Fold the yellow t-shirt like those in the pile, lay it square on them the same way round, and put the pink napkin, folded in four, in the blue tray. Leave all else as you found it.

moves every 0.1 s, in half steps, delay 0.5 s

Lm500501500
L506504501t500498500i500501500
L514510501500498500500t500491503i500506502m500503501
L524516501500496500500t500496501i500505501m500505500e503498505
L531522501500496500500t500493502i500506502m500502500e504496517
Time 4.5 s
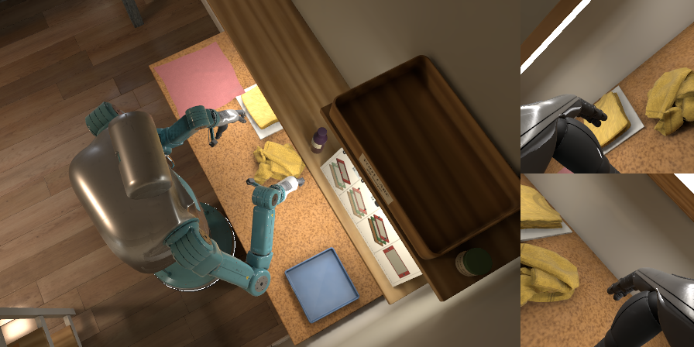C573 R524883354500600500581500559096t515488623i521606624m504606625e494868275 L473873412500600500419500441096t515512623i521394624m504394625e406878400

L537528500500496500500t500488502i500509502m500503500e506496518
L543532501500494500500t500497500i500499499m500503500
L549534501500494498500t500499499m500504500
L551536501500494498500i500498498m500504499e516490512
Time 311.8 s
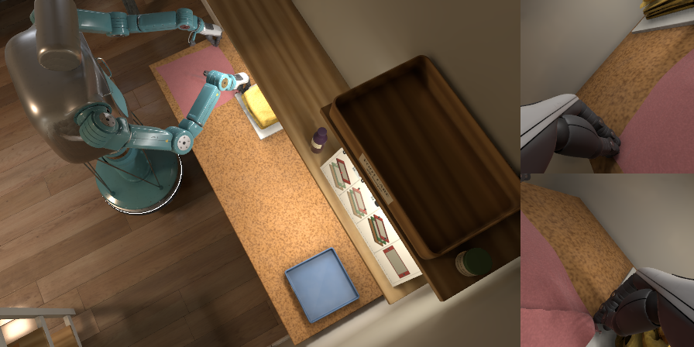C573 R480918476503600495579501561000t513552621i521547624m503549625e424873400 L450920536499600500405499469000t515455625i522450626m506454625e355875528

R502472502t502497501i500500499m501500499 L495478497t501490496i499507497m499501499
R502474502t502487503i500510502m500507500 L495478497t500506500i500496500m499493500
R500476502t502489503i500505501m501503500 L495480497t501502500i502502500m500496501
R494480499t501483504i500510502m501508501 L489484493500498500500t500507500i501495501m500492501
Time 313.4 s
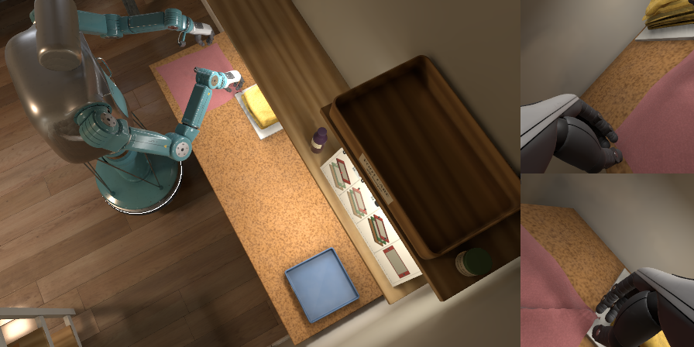C573 R471907473501600499583500556017t513531623i523563627m504562626e422876394 L440911530500600500407500463010t515466625i521441625m504440625e347879528

R472514488500504502500t500499500i500501499m500501500 L475508484500496502500t501501500i500499500m500499500
R472516488500504500500t500494500i500507500m500507500 L475510484500496500500t500507500i500493500m500493500
R472518488500504500500t500498500i500502500m500502500 L474512486500496500500t500501500i500499500m500499500
R474518488500504500500t500493500i500507500m500507500 L474512486t500507500i500494500m500494500
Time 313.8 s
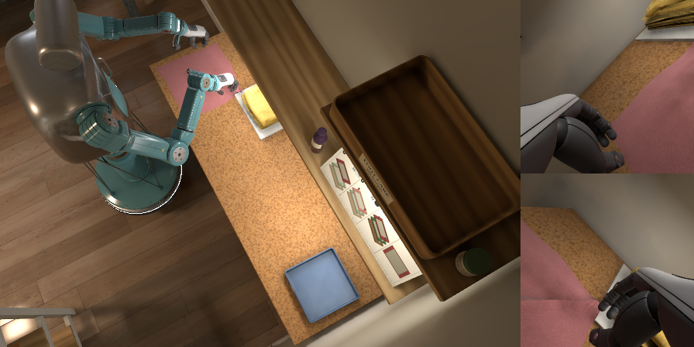C573 R464906470500600500585499552027t514526624i522568626m503568626e419879391 L435910526501600500409501459019t515470625i521436625m504436625e342882527

R476518489t500498500i500502500m500501500 L476512487500498500500t500501500i500499500m500499500
R478518489500502500500t500493500i500507500m500507500 L480510489500496500500t500507500i500494500m500494500
R482516490500502500500t500498500i500501500m500501500e491504486 L482510490t500501500i500499500m500499500
R485512493t500493500i500506500m500507500 L484508490500498500500t500506500i500494500m500494500
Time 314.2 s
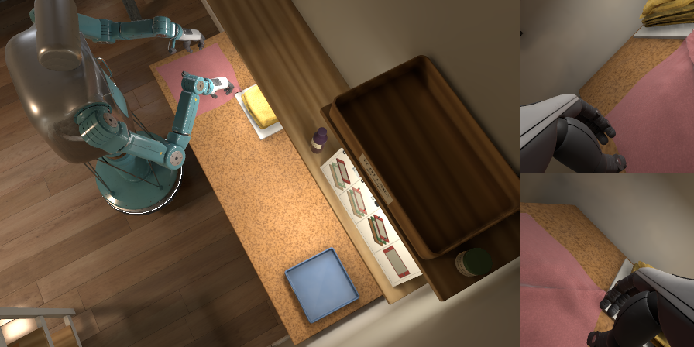C573 R459909467500600500587500550035t515522624i521572625m504572626e415881388 L429912523500600500410500456028t515474625i521431625m504431625e338884525

R489508493500502500500t500493500i500506500m500506500 L487506493t500510500i500490500m500490500
R493506496 Lt500511500i500490500m500489500
L498502498i500493500
hold
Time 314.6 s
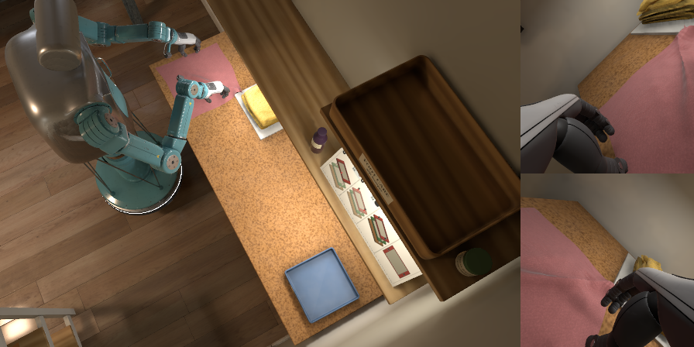C573 R454913464500600500588500548046t515517624i521577626m504577626e411884385 L424914520500600500411500454037t515479625i521427626m504427626e333886524

hold
R502502502 L500504500
R503506503 L500508500
R505510505 L498510498500502500500
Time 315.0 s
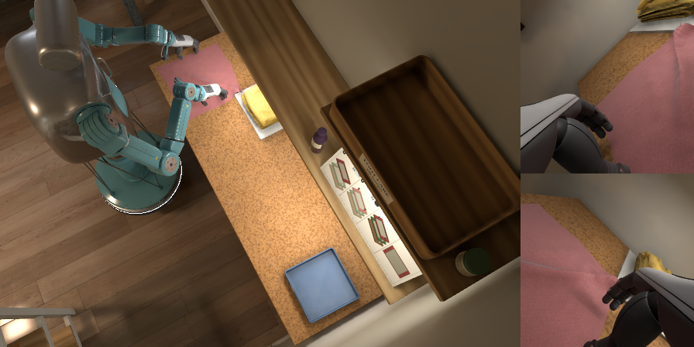C573 R451915463500600501588500547060t515509624i521584626m504584626e410884383 L422915519501600500411501454056t515488625i521417626m504417626e331887523

R505514505 L498512498500504500500
R505514503 L498514498
R503514503 L500514498500502500500
R503512503500500498500 L500512498
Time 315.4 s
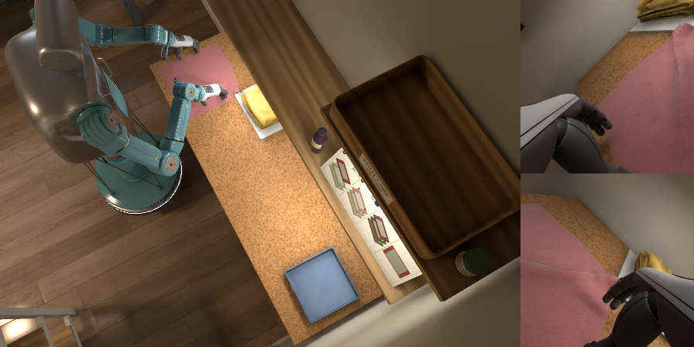C573 R451915463500600500588500547062t515508624i521585626m504585626e410884383 L422915519500600500411500454062t515492625i521415626m504414626e331887523

R502512500 L500512500
R500512500 L500510500
R500510500 L500508500
L500508500
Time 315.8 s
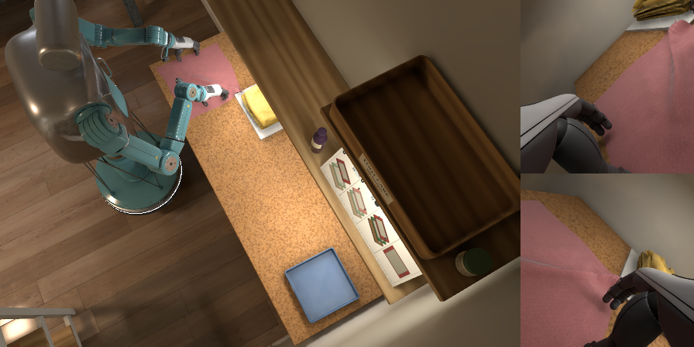C573 R452918464500600500588500547062t515508624i521585626m504585626e410884383 L421918518500600500411500455062t515492625i521415626m504414626e330887523

hold
Rm500501500
Rt501501500
Rt501502500m501500500 Lt501498500i500502500m500501500
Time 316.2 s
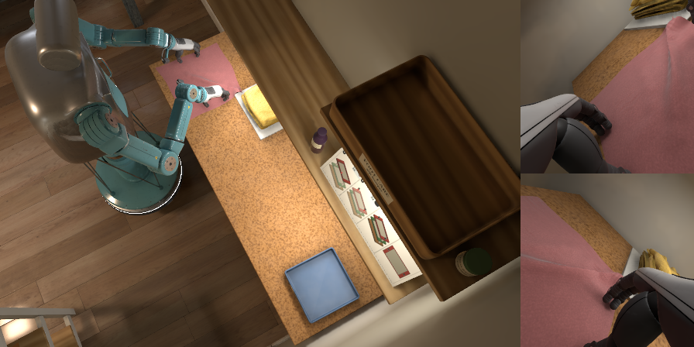C573 R453920464501600501588499547062t515508624i521585626m504585625e409885383 L422920518501600500410501456062t515492625i521415626m504415625e329888522

Rt501507500i500497500m500498500 Lt501496500
Rt501511500i499495500m500497500 Lt501489500i500507500m500504500
Rt501512500i499494500m500496500 Lt501481498i499511499m500506499
Rt501514499i500494499m500495499 Lt502477498i499513499m500508499
Rt501516498i500493499m500494499 Lt502475496i499514498m500509499
Ri500494499m500495499 Lt502484497m500507499
Rt501511499m500496500 Lt500496499i500505499m500503500
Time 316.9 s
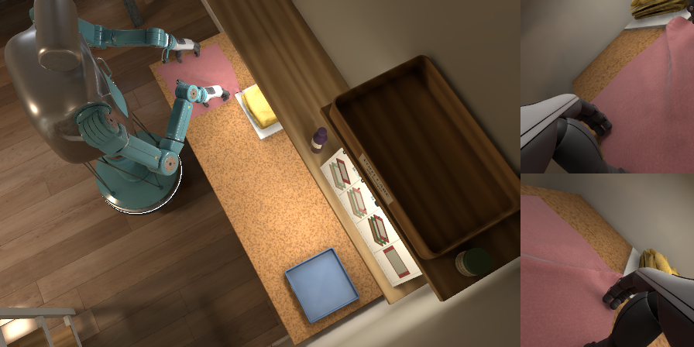C573 R453920464501600501588499547061t515508624i521584626m504585625e409885383 L422920518501600500410501456062t515492625i521416626m504415625e329888522

Rt501506500m500497500 Lt499511502i501496501m500498501
Rt500502501 Lt499518503i501492501m500494502
Ri500501501m500498501 Lt499516502i501491501
Rt500494501i500505501m500502501 Lt500512501i500491501m500495501
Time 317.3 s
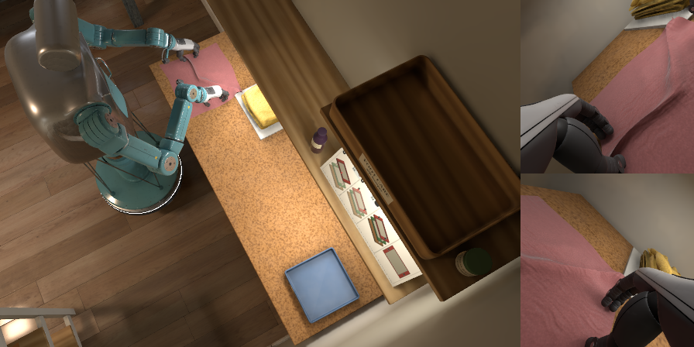C573 R452920464500600500588499547046t515517624i521576625m504579624e409885383 L422920518501600500410501456030t516470622i520427625m504424624e329888522

Rt500491501i500506501m500504501 Lt500511501i500493501m500495501
R500506498t500490500 Lt500510501
Rt500489500 Lt500509501i500495500m500495501
Rt500489500 Lt500508500
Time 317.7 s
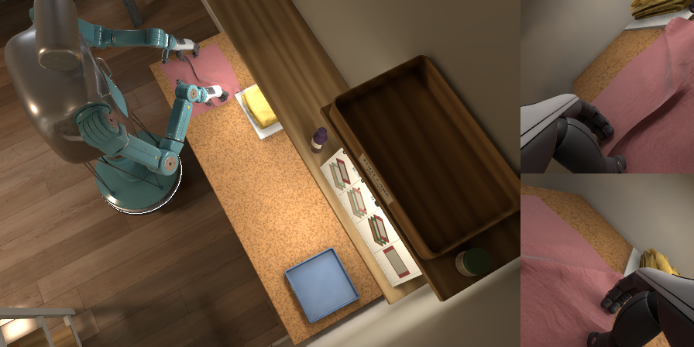C573 R452920464501600501588499547038t515521624i521573624m504576624e409885383 L422920518501600500410501456037t515477623i521426625m504424625e329888522

Rt500490500
Rm500501500 Lt500507500i500502500m500497500
Rt500497500m500500499 Lt500501500m500501500
Rt500505500i500497500m500498500 Lt500497500i500505500m500502500
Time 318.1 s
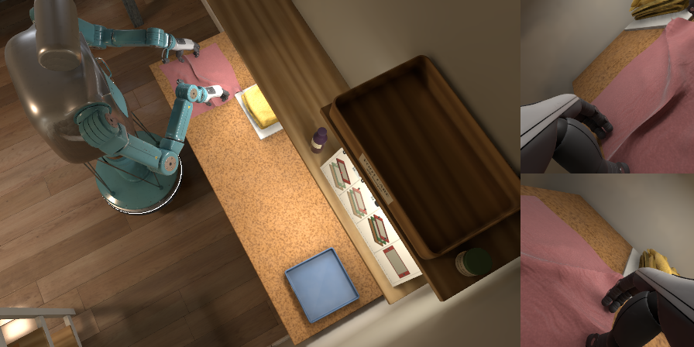C573 R453920464501600501588499547046t515518624i521579626m504579625e409885384 L422920518501600500410501456049t515485624i521420626m504421625e329888522

Rt501511499i500494499m500497499 Lt500496500i500502500m500501500
Rt501516499i500491499m500495500 Lt501486499i500508499m500504499
Lt502477496i500513498m500508498
Rt501511499 Lt502475496i500514498m500508499
Rt500506499m500498500 Li500511498m500507499
